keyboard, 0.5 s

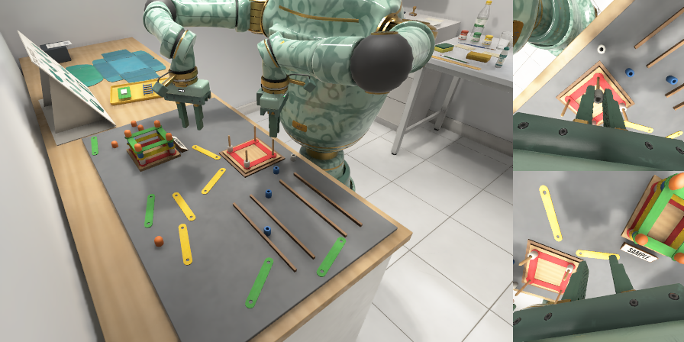R -183 421 731, 0 100 0, -95 0 30, 33. L 39 444 723, 0 100 0, -30 0 -95, 14. Base. Camera 550, -1 63 78, 100 2 0

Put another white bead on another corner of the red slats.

L> a1 f27 s1 k1 x5
